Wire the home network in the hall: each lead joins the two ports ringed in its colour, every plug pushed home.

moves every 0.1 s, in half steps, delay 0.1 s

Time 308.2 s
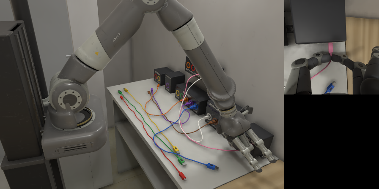C527 R595649423539591489530476408000t500486656i530621661m500508657r470619662e504511436

R511500505t500503499i500491507m500495499r500491507
R515498507i500492506m500497500r500497502
R518498508t500501500m500498500
R522500510i500499501m500499501r500502498
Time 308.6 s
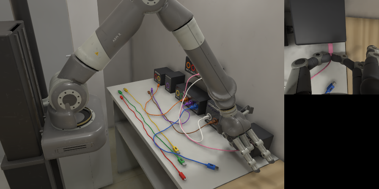C527 R596649423539591489530476408000t500486657i530611668m500509658r470609670e505511436

R520500509t500501500i500502498m500500501
Ri500505496
Rt500500501i500507495
R520498509i500509493m500500502r500503498
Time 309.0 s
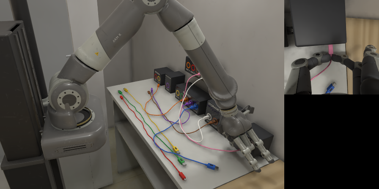C527 R596649423538592489530476408000t500486657i530611668m500509658r470611668e505512436

Ri500508493r500505497
R518498508i500505496m500501502r500505496
R509498504t500498501i500507495m500503501r500505496
R498498499t500495501i500508493m500507501r500505496
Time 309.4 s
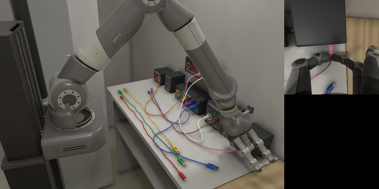C527 R596649423539591489531476408001t500486657i530617664m500510659r470614666e505511436

R496500498501500498500t500492501i500508493m500509501r500506495
hold
Rr500506495
Rm500502500
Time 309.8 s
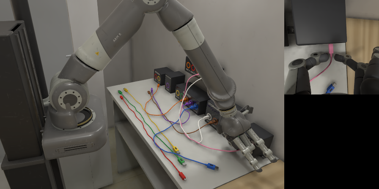C527 R596649423540591489530476408016t500479658i530624657m500519660r470621660e504511436

hold
hold
R501498498r500501499
R499498497
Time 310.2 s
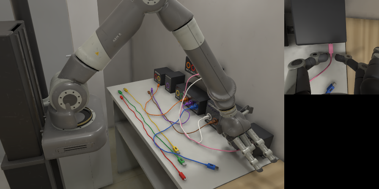C527 R596649423540591489530476408018t500478658i530625657m500519660r470624657e504511435

hold
hold
hold
R491482496t500499500m500502500
R476464489
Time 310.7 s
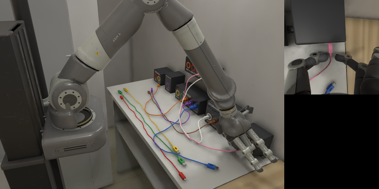C527 R595649422539591489530476408018t500478658i530625657m500520660r470625657e503509435

R453456477m500501500
R436458467499498502500
R434468466494484504500
R441480471486468507500
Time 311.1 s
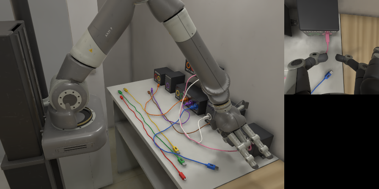C527 R584639417540591489532475409020t500477658i530625657m500521660r470625657e492500430

R457490478477452512500
R472496485474440514500
R478498490472434514500
R478498490472432514500
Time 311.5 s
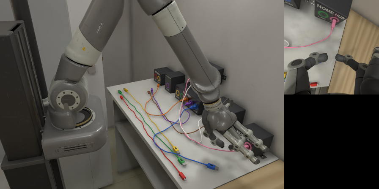C527 R576637412537592488567465435020t500477658i530625657m500521660r470625657e487497425

R481498494474432514500
R482500492475434513500
R482502492476434513500
R481502494476432513500
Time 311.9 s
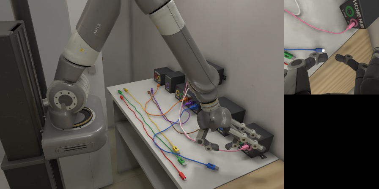C527 R571637411534593488592464485020t500477658i530625657m500521660r470625657e485495419

R481502494477432512500
R480506495478432510500
R482508496476432509500e497498477
R481512498476432509500
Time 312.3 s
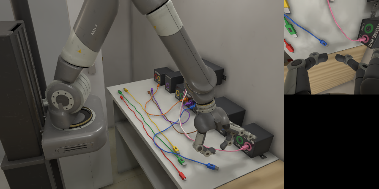C527 R567638409532594488588475541020t500477658i530625657m500521660r470625657e484495414

R482518501476432509500
R485522504478434510500
R490524507483448508500
R493522506488466503500
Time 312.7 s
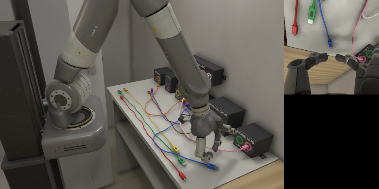C527 R563642410532594488556491582020t500477658i530625657m500521660r470625657e486496413

R495516506493480501500
R496508505497492501500
hold
hold
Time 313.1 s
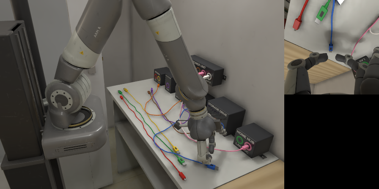C527 R562645411532594488545496589020t500477658i530625657m500521660r470625657e487496414

R500500500500500500500
R500500500
hold
hold
hold
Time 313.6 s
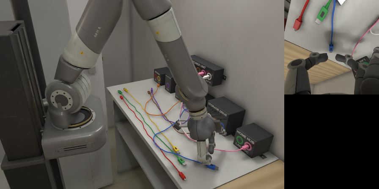C527 R562645411532594488545496589020t500477658i530625657m500521660r470625657e487496414

R502520501500502500500
R503538499
R504548500500502500500
R502544501
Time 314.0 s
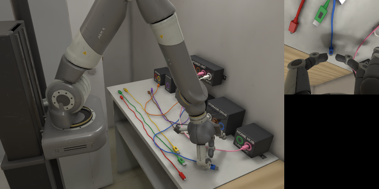C527 R563652411532594488546496589020t500477658i530625657m500521660r470625657e493500419

R500534500
R500522500
R500510500
hold
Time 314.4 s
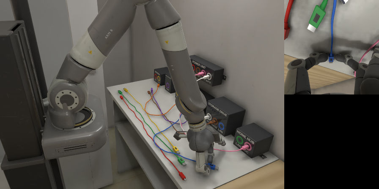C527 R563657411532594488547495588020t500477657i530625657m500521660r470625657e498504426

Rt500499501
hold
Rt500504501m500496500
Rm500495500
Rt500504501m500495500
Rt500503500m500495500
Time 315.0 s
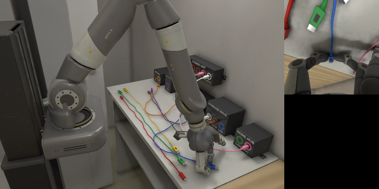C527 R563657411532594488547496588014t500480657i530625657m500517660r470625657e498504427

Rt500501499i500499501m500495498r500499501
Rt500508495i500496503m500484491r500495504
Rt500515490i500493506m500474482r500493506
Rt500517489i500493506m500473480r500493506
Rt500519490i500493506m500472481r500492506
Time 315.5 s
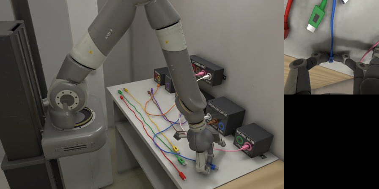C527 R563657411532594488546495588008t500482656i530623658m500514659r470620661e498504426

Ri500492506r500492506
Rr500492506
Ri500492506m500471480r500492505
Rr500492505
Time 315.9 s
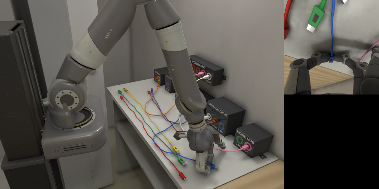C527 R563657411533594489546494588008t500483657i530621660m500514659r470611668e498504426

hold
Ri500492506r500494503
hold
hold
Ri500509492r500517489
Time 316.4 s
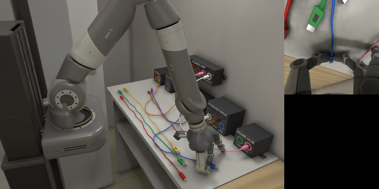C527 R563657411533594489546494588008t500483657i530620661m500514659r470600674e498504426

Ri500512488
Ri500512488r500518488
Ri500505495r500513489
Ri500499501
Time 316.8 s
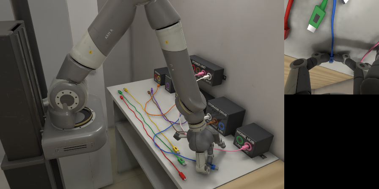C527 R563658411532594488547495588008t500483657i530630651m500514659r470621660e498504427

Ri500496504
hold
hold
hold
hold
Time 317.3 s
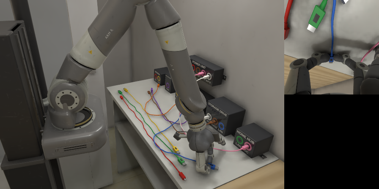C527 R563658411532594488546496588008t500483657i530627655m500514659r470626655e498504427

hold
R502500501
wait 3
R501482503
R502462505500498500500
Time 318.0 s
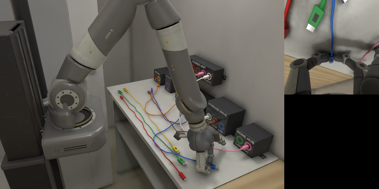C527 R563657411532594488546496588008t500483657i530627655m500514659r470626655e497503425

R508448517500490500500
R513448534500478500500
R519456550500464500500
R520468557502454501500
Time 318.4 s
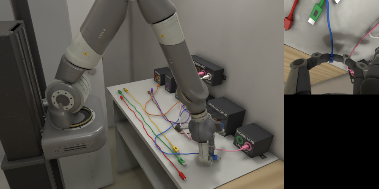C527 R565646417534594491535496594008t500483657i530627655m500514659r470626655e489498413

R517480560502448501500
R512490560502446501500
R511496562502446501500
R509500563503448499500
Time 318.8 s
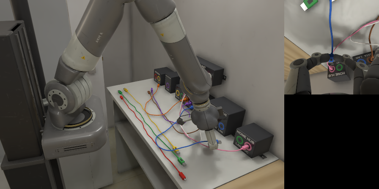C527 R568642431534594505496496600008t500483657i530627655m500514659r470626655e490499402

R508506565503450499500
R511512568502452501500
R515520564502464501500
R517524554502478501500
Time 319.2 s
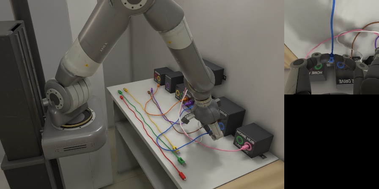C527 R571644446529594518460495592008t500483657i530627655m500514659r470626655e497506395

R512522541500488500500
R509516524
R508510512
R504506506
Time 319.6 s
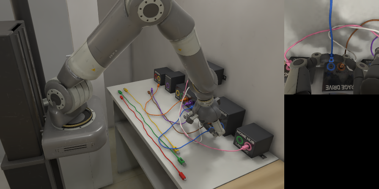C527 R573648453527594520453495588008t500483657i530627655m500514659r470626655e503510398

hold
hold
hold
R515500507503502497500
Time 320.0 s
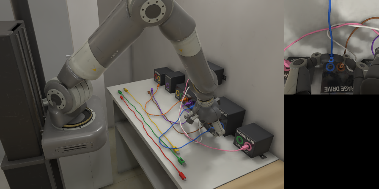C527 R574649454528594520453495588008t500483657i530627655m500514659r470626655e503510398

R527500514
R528500515501500498500
R523500513501500498500
R516498507
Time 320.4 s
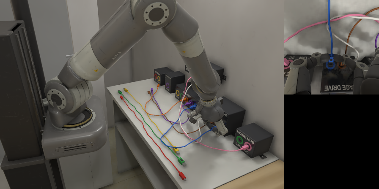C527 R579649457529593521454495588008t500483657i530627655m500514659r470626655e506513399

R511500505
R512500503500496500500
R512500503500494500500
R513500506503494499500
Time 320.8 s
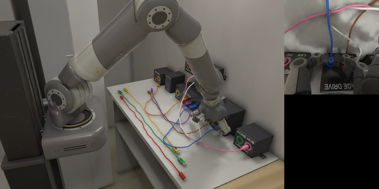C527 R581649458529593522452494588008t500483657i530627655m500515659r470626655e508515398

R514500508504494500500
R516498509505494502500
R519498511
R520500514504498500500
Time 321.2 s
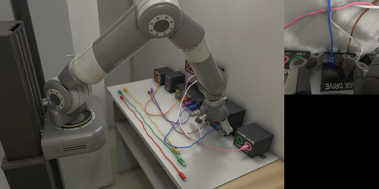C527 R583648458527593525449491586008t500483656i530627655m500515659r470626655e509518393

R520500514
hold
hold
R506500507t500514493m500477486
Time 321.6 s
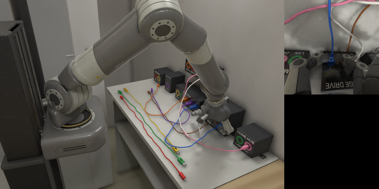C527 R583648459527593526449490586008t500483656i530627655m500515659r470626655e509518393

R498502504t500505498m500491496
R497502501t500499500m500500501
R496502500t500498500m500501500
R488502497501498503500t500498499m500502499
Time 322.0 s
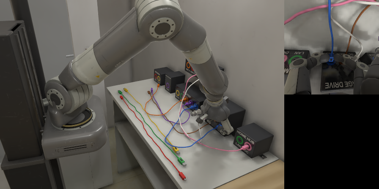C527 R583648459527592527449490585011t500482657i530627655m500516660r470626655e509518392

R480502491503498503500m500501499
R478502490513498510500
R484500493520496518500m500501500
R492500494518498515500t500500501i500499501r500499501
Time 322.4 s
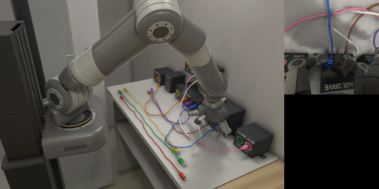C527 R579649457522592533448482584014t500480656i530627655m500517659r470626655e509523381

hold
Ri500499501
Ri500499501m500501501
Ri500499501
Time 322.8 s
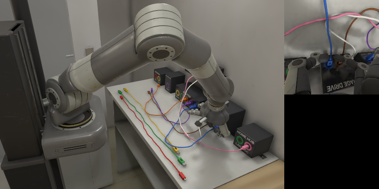C527 R578649457517591538449475582015t500480657i530626656m500518659r470625656e509526377

Rt500499501
Rt500504501m500496500
R502500501m500495500
Rt500505500m500495500
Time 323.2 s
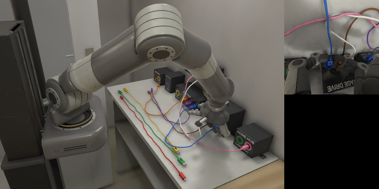C527 R578649457517591538449475582012t500481658i530625657m500517660r470625656e509526377

R504500502t500502499i500499501m500496498r500499502
Rt500508496i500494505m500487493r500495505
R502500501t500501499i500499501m500496499r500499501
R502500501t500506497i500496504m500491496r500497502
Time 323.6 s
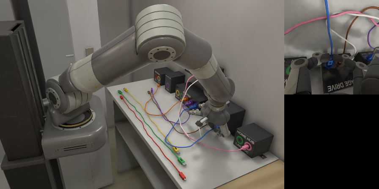C527 R579649457517591538449475582000t500486657i530622659m500509657r470623659e509526377

R504500502t500499501i500503497m500505503r500502498
R505500502i500502498r500505496
R507500503m500506503r500505496
R509500504r500503497
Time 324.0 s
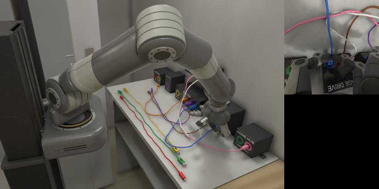C527 R579649458517591538449475582003t500486657i530621660m500512660r470623659e509527378

R513500506i500503497m500500501r500501499
R516500509t500499501m500499499
R517498510t500499502r500503497
R521498512i500503497m500499499
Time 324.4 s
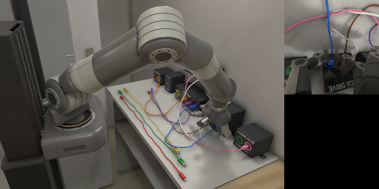C527 R580649457517591538450475583004t500486656i530620661m500513660r470623659e510527378

hold
R520496514t500498503i500503497
Rt500497504i500503497
Ri500503497
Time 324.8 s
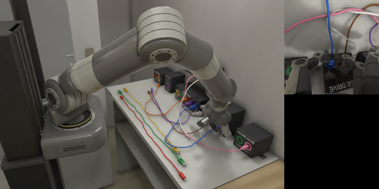C527 R580649457517591538450475583003t500487656i530618663m500513660r470622659e510527378

R518496513t500491504i500503497m500505500
R507498508t500485504m500509500
R499498502t500484504i500505496m500508500e495502491
R501500498t500485504i500506495m500504500
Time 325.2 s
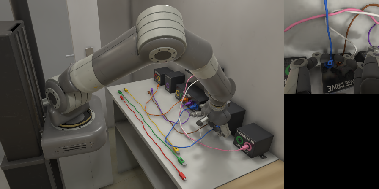C527 R579649458518591538449475583017t500479658i530616664m500520660r470622659e509527378

Rt500489503i500505496
R498500499t500500499i500505496
Rt500505498i500505496
R499496497t500506498i500505496
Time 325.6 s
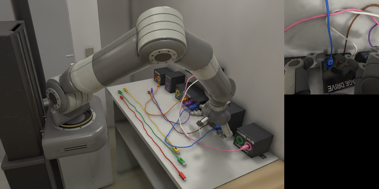C527 R580649458517591538449475582025t500472659i530622660m500521660r470622659e509527377

R492480494
R482460487
R475438478i500502498
R473422472t500501500
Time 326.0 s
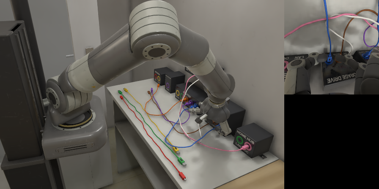C527 R576640455518591538449476582022t500476658i530623659m500521660r470622659e503522374

R468412468
R464410468
R449416481
R433426498
